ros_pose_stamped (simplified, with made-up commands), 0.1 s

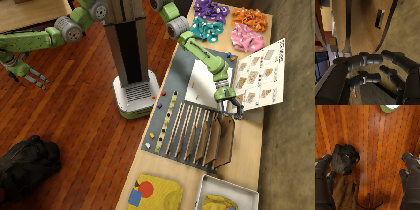R 272 -548 221, 0 0 -100, 53 85 0, 126, tips 18 -74 147, 18 74 147, -18 74 147, -18 -74 147. L 748 320 233, 94 -7 -34, 13 98 16, 0, tips 18 32 141, 18 16 121, -18 16 121, -18 33 147. Base. Camera 943 -100 1028, -41 14 -90, 29 96 1
right_pose: {position: {x: 0.2716, y: -0.5477, z: 0.2215}, orientation: {x: -0.277, y: -0.961, z: 0.001, w: 0.002}}
right_gripper: {position: 0.1261}
right_thumb: {thumb_x: 0.0184, thumb_y: -0.0738, thumb_z: 0.1467}
right_index: {index_x: 0.0184, index_y: 0.0736, index_z: 0.1467}
right_middle: {middle_x: -0.0184, middle_y: 0.0736, middle_z: 0.1467}
right_ring: {ring_x: -0.0184, ring_y: -0.0736, ring_z: 0.1467}
left_pose: {position: {x: 0.7483, y: 0.3201, z: 0.2331}, orientation: {x: 0.099, y: 0.813, z: 0.027, w: 0.574}}
left_gripper: {position: 0.0000}
left_thumb: {thumb_x: 0.0184, thumb_y: 0.0317, thumb_z: 0.1409}
left_index: {index_x: 0.0184, index_y: 0.0159, index_z: 0.1213}
left_middle: {middle_x: -0.0184, middle_y: 0.0159, middle_z: 0.1213}
left_ring: {ring_x: -0.0184, ring_y: 0.0332, ring_z: 0.1469}
base: {forward: 0.0000, left: 0.0000, turn_left: 0.000}

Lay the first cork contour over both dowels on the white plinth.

right_pose: {position: {x: 0.2696, y: -0.5492, z: 0.2209}, orientation: {x: -0.279, y: -0.960, z: 0.001, w: 0.002}}
left_pose: {position: {x: 0.7246, y: 0.3411, z: 0.1945}, orientation: {x: 0.147, y: 0.850, z: 0.062, w: 0.502}}
left_gripper: {position: 0.0001}
left_thumb: {thumb_x: 0.0184, thumb_y: 0.0318, thumb_z: 0.1409}
left_index: {index_x: 0.0184, index_y: 0.0158, index_z: 0.1215}
left_middle: {middle_x: -0.0184, middle_y: 0.0158, middle_z: 0.1215}
left_ring: {ring_x: -0.0184, ring_y: 0.0333, ring_z: 0.1467}
base: {forward: -0.0001, left: -0.0001, turn_left: 0.000}
